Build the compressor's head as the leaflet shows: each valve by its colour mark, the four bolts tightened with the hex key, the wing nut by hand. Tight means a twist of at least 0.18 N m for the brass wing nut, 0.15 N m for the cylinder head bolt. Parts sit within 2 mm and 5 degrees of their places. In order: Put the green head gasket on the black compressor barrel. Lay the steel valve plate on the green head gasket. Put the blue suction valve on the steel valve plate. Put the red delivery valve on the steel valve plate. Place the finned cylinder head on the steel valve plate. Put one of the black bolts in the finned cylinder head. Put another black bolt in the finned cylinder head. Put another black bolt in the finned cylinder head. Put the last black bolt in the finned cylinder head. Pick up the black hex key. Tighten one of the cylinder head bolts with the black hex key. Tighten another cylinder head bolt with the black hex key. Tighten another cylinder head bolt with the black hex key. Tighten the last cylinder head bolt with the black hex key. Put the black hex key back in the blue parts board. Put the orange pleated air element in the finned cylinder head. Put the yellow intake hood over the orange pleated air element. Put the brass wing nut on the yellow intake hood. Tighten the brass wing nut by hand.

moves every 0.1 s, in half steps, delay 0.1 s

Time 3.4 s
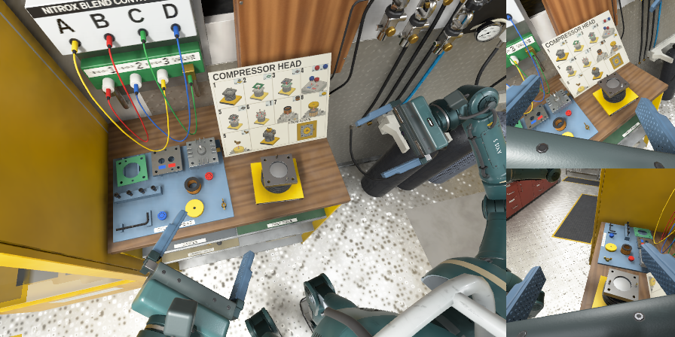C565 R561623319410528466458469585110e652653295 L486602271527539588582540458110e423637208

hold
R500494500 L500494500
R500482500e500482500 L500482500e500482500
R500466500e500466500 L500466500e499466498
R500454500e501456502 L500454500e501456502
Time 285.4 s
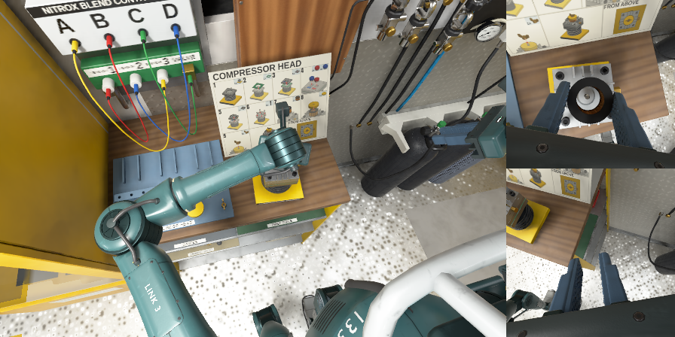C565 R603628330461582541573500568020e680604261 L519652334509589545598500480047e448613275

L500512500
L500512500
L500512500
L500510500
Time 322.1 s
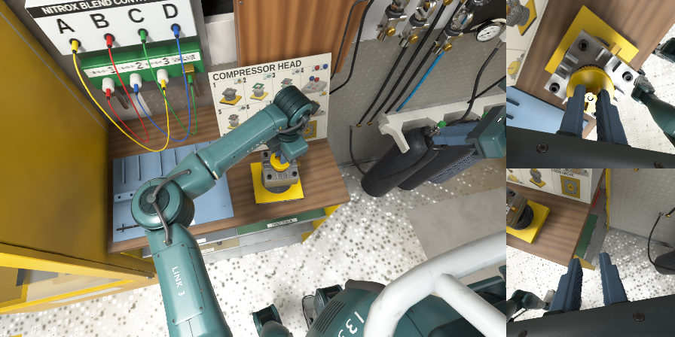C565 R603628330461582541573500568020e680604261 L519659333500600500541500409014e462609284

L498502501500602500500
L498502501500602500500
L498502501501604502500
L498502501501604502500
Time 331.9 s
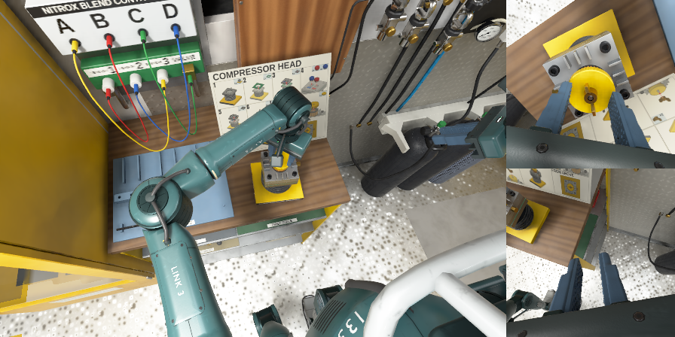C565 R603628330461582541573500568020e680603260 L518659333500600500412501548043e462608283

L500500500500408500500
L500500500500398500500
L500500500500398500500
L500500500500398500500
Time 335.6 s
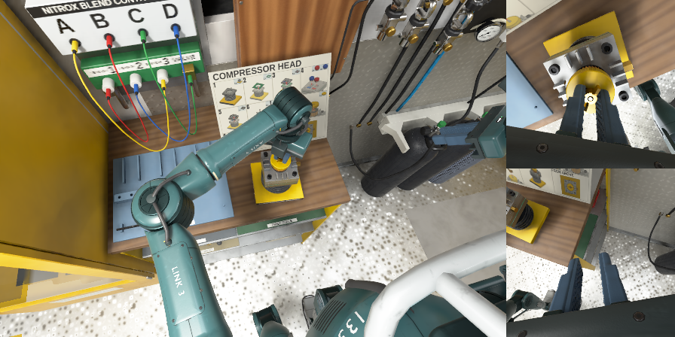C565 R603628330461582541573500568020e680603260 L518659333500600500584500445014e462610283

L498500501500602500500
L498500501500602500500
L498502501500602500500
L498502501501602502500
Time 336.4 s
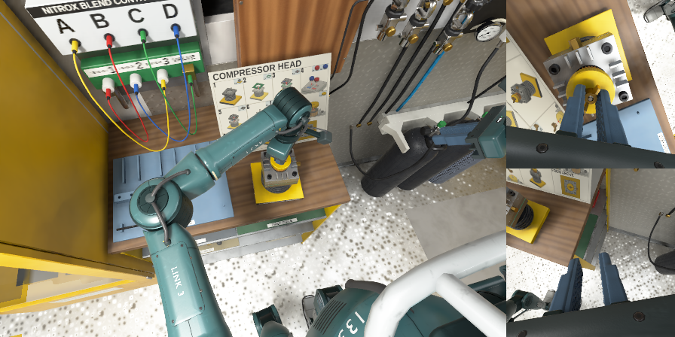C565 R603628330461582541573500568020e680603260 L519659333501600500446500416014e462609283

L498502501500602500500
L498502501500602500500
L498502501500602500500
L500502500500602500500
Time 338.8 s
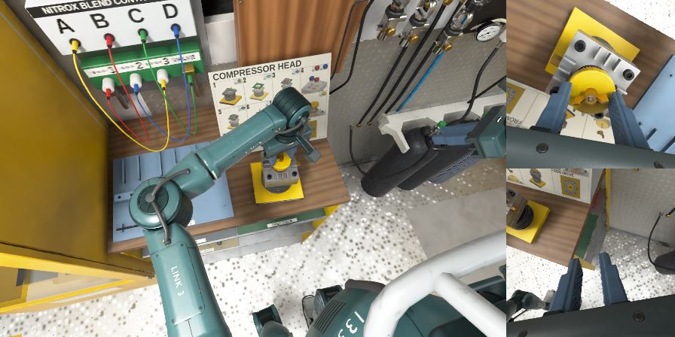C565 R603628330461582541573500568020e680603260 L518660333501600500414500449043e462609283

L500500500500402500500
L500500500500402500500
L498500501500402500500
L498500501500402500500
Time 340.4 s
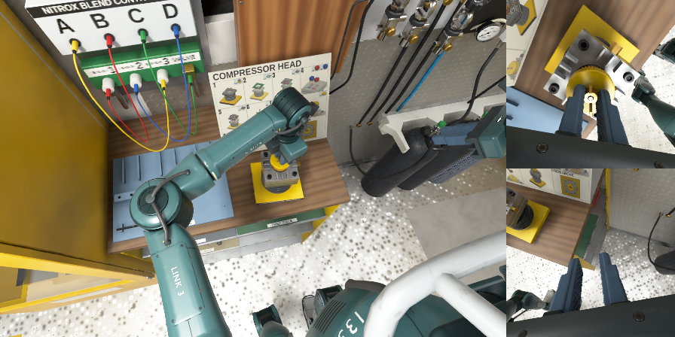C565 R603628330461582541573500568020e680603260 L518659333500600500551500414014e462610283

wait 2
L501500502501504502500
L501500502501530502500
L501500502500556500500
L501500502500556500500
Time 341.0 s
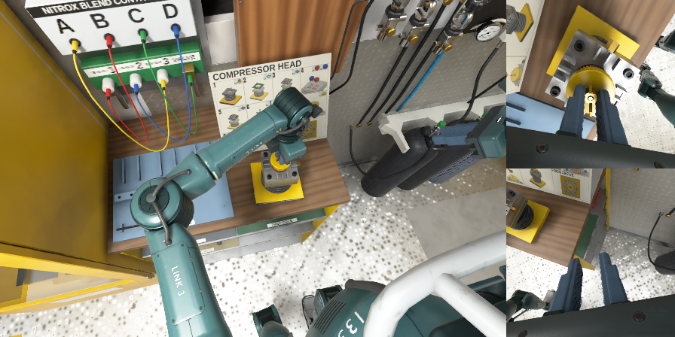C565 R603628330461582541573500568020e680603260 L518659333500600500536500407014e462609283

L501500502500548500500
L501500502500546500500
L501500502500546500500
L501500502499544498500
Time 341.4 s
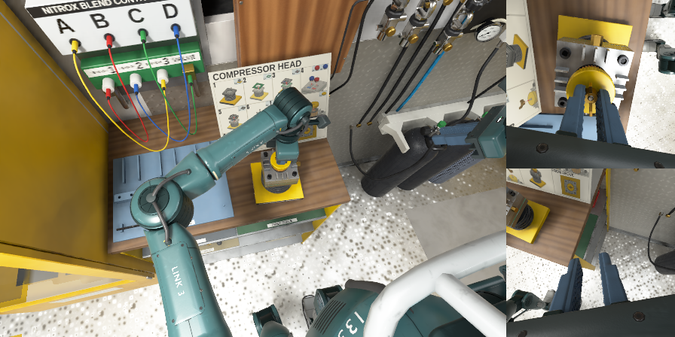C565 R603628330461582541573500568020e680603260 L518659333500600500499500400014e462609284

L500500500499544498500
L500500500500544500500
L500500500500542500500
L500500500502532499500
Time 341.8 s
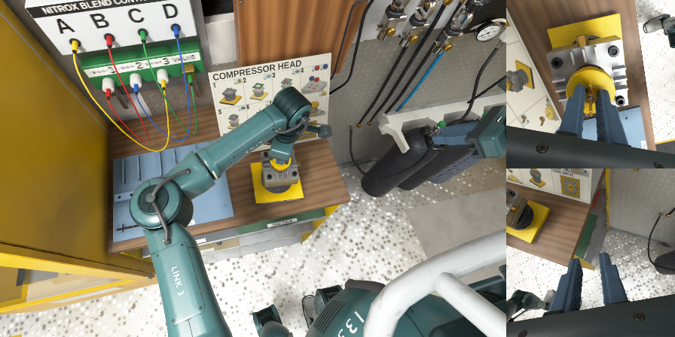C565 R603628330461582541573500568020e680603260 L518659333500600500467500406014e462609283

L500500500500522500500
L500500500500516500500
L500500500500516500500
L500502500500516500500
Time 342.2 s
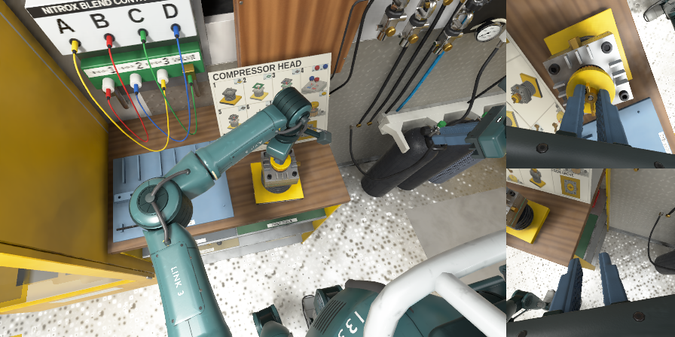C565 R603628330461582541573500568020e680603260 L518659333500600500452500412014e462609283

L500502500500516500500
L500502500500526500500
L500502500500540500500
L500502500500546500500
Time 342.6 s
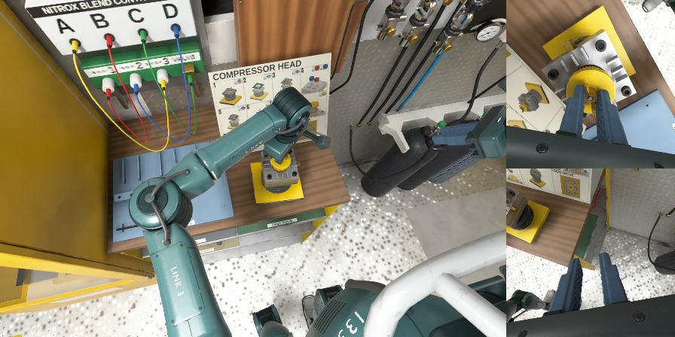C565 R603628330461582541573500568020e680603260 L518659333500600500437500422014e462609283

L500502500500544500500
L500500500500492500500
hold
hold
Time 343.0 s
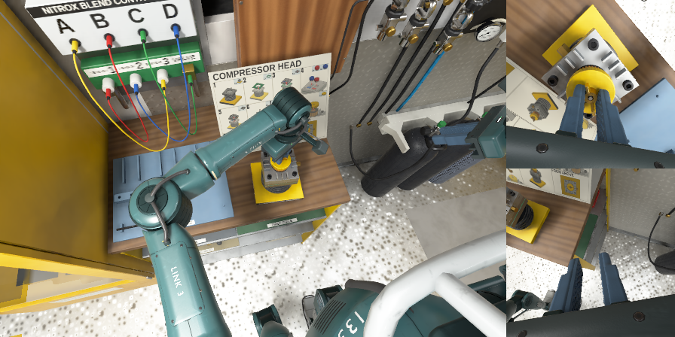C565 R603628330461582541573500568020e680603260 L518659333500600500429501429014e462609283

hold
hold
L500500500500500500526
hold
hold
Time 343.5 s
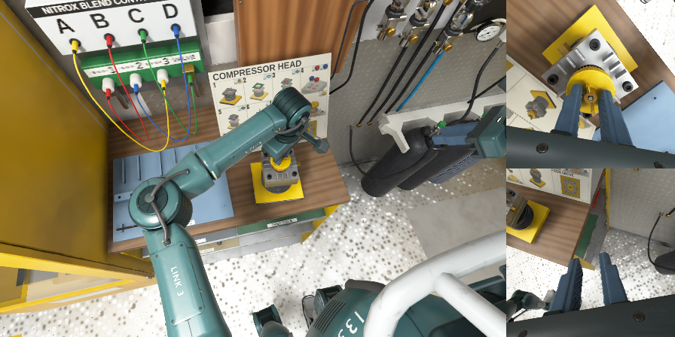C565 R603628330461582541573500568020e680603260 L518659333500600500430500429025e462609283

hold
hold
hold
L500498500
L500482500
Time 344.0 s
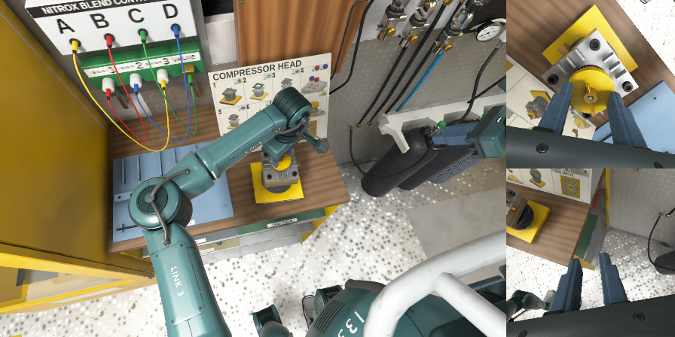C565 R603628330461582541573500568020e680603260 L518659333500600500430501429040e462609283

L497462499500496500500
L488446490504476499500
L477442479509454495500
L467452470512438493500
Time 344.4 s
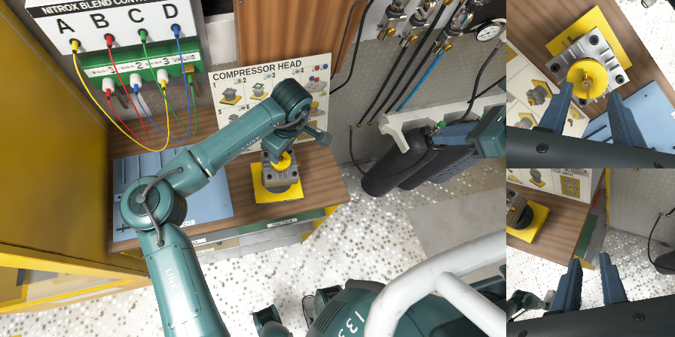C565 R603628330461582541573501568020e680603260 L517650331501600503440503420040e460605283

L461466465514428493500
L459474464514424493500
L459474464514424493500
L459474464514424491500
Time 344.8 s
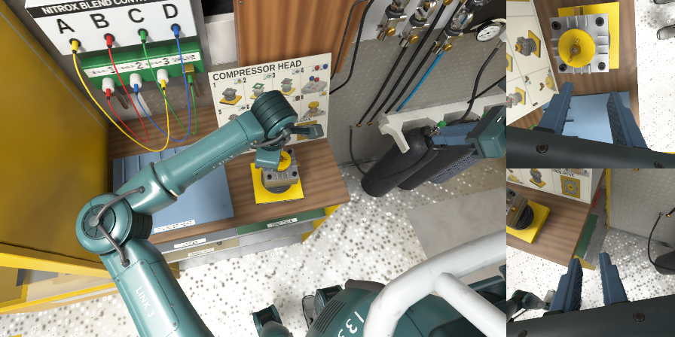C565 R603628330461582541573500568020e680603260 L508642323502599515490515402040e447602275

L459472464514424491500
L459472464513426489500
L459474464513426484500
L459474464516426479500
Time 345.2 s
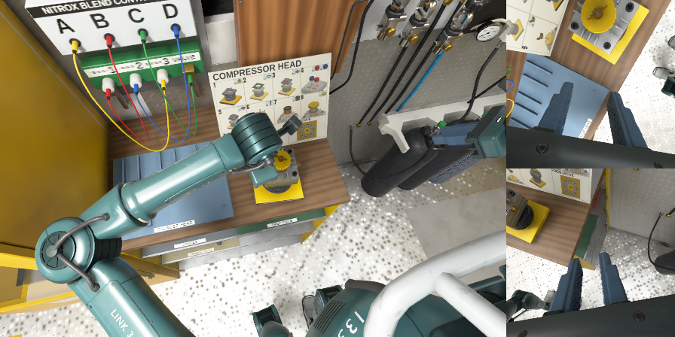C565 R603628330461582541573501568020e680603260 L499636315498596526546524415040e437600266

L459472464517428477500
L461472463516430475500
L461472463515430473500
L459472464515430473500e467494440
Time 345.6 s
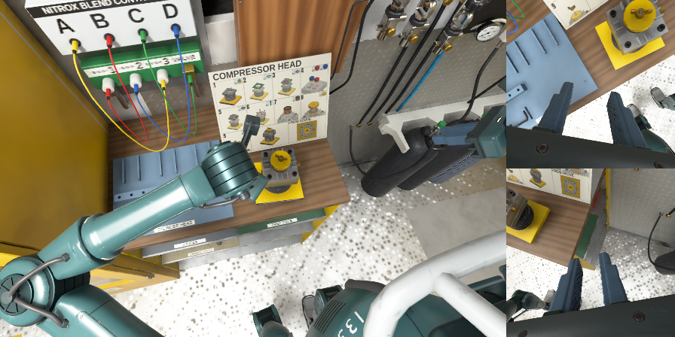C565 R603628330461582541573500568020e680603260 L490630307498592538587520456040e428600254

L460474466516432475500e475488443
L465478470514442480500e481494456
L473482478511454483500e487496466
L482488485508468486500e491500476
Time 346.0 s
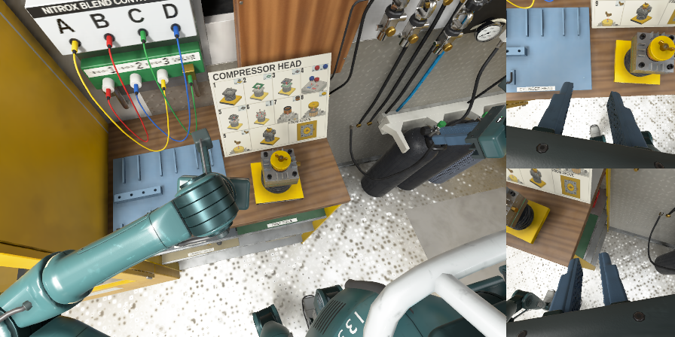C565 R603628330461582541573500568020e680603260 L482624300494588547600506503040e422598241

L488492490505478492500e494500485
L493498494
hold
hold
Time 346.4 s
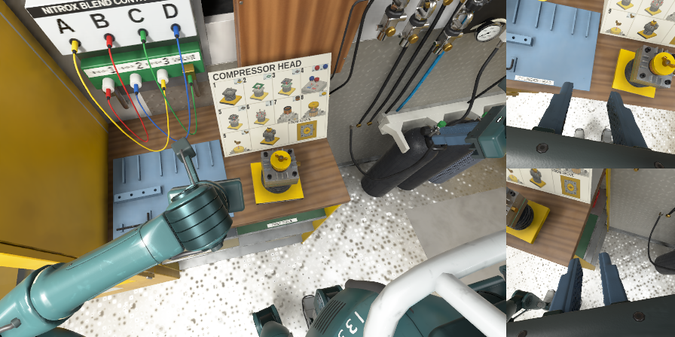C565 R603628330461582541573500568020e680603260 L479623298492586550599500517040e421598237

hold
hold
hold
hold
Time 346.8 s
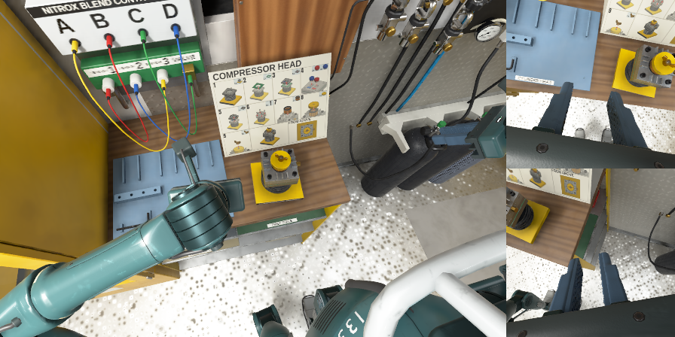C565 R603628330461582541573500568020e680603260 L479623298492587549599500517040e421598238

hold
hold
hold
hold
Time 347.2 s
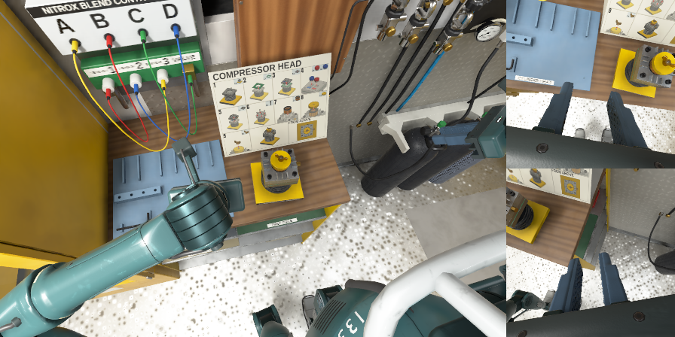C565 R603628330461582541573500568020e680603260 L479623298492587549599500516040e421598238

done
